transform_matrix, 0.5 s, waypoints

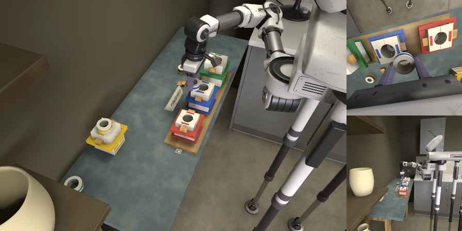R 553 -21 159, 1 1 -100, -1 100 1, 50. Base. Camera 312 718 830, 27 -61 -74, -92 -40 0
matrix: -1.000 -0.008 0.006 0.553 -0.008 1.000 0.009 -0.021 -0.006 0.009 -1.000 0.159; gripper: 0.050
base: 0.000 0.000 0.000

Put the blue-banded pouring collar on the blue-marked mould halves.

matrix: -1.000 -0.007 0.003 0.535 -0.007 1.000 0.006 -0.066 -0.003 0.006 -1.000 0.154; gripper: 0.040
